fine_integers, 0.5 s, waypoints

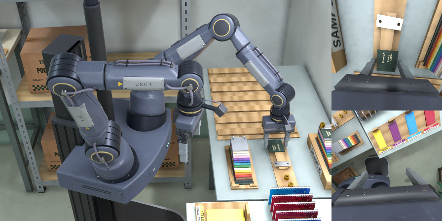R 358 -226 313, 0 0 -100, 0 -100 0, 110. L 561 194 13, 0 0 -100, -93 -36 0, 64. Base. Camera 651 -1148 1170, -29 74 -61, 94 34 -4
35818,-22616,31324,31412,-1,-34,11000,56149,19426,1284,-25914,17751,-17,6372,0,0,0

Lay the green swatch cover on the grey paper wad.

35824,-22623,31319,31410,-1,-42,11000,56113,19376,1215,-25915,17757,-21,4672,3,0,0
